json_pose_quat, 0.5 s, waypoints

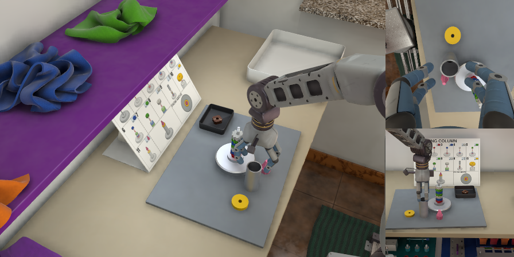R 627 -309 980, 0 1 -100, 97 -24 -1, 62, tips 18 -39 147, 18 39 147, -18 39 147, -18 -39 147. Base. Camera 669 422 1821, 14 -69 -71, -98 -19 -1
{"arm": {"position": [0.627, -0.309, 0.980], "rotation": [0.006, -0.787, -0.618, -0.002], "gripper": 0.062, "thumb": [0.018, -0.039, 0.147], "index": [0.018, 0.039, 0.147], "middle": [-0.018, 0.039, 0.147], "ring": [-0.018, -0.039, 0.147]}, "base": [0.000, 0.000, 0.000]}

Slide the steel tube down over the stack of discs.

{"arm": {"position": [0.628, -0.306, 0.928], "gripper": 0.047, "thumb": [0.018, -0.031, 0.147], "index": [0.018, 0.031, 0.147], "middle": [-0.018, 0.032, 0.147], "ring": [-0.018, -0.031, 0.147]}}
